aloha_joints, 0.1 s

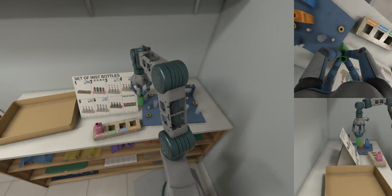R joints 3 -17 17 89 0 74 -60, 612 86 190, 0 0 -100, 29 96 0, 20, tips 0 -20 157, 20 0 157, 0 20 157, -19 0 157. Torso joints 544. Base. Camera 21 149 719, 71 -13 -70, -18 -98 0
[0.055, -0.300, 0.300, 1.548, 0.008, 1.290, -1.041, 0.13, 0.000, -0.020, 0.157, 0.020, 0.000, 0.157, 0.000, 0.020, 0.157, -0.019, 0.000, 0.157, 0.544, 0.000, 0.000, 0.000]

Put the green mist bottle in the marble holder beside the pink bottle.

[-0.012, -0.363, 0.227, 1.643, -0.006, 1.277, -0.994, 0.03, 0.000, -0.005, 0.149, -0.001, 0.000, 0.145, 0.000, -0.003, 0.144, 0.003, 0.000, 0.144, 0.544, 0.000, 0.000, 0.000]
